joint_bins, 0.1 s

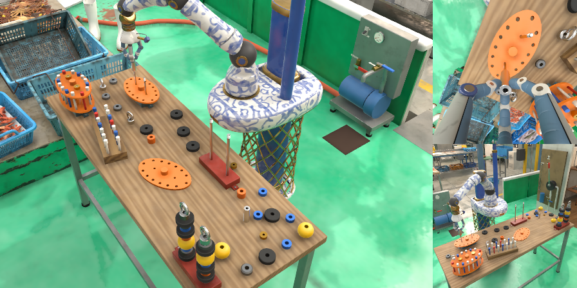R joints 43 44 -28 80 22 61 -75, 334 -472 201, 1 0 -100, 100 1 1, 15, tips 0 -15 146, 14 8 146, -13 8 146. Torso joints 577. Base. Camera 1091 1262 1326, -43 -61 -67, -82 58 1

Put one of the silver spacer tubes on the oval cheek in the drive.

129 132 130 131 130 121 126 1 128 128 128 128 128 128 128 128 128 128 128 128 128
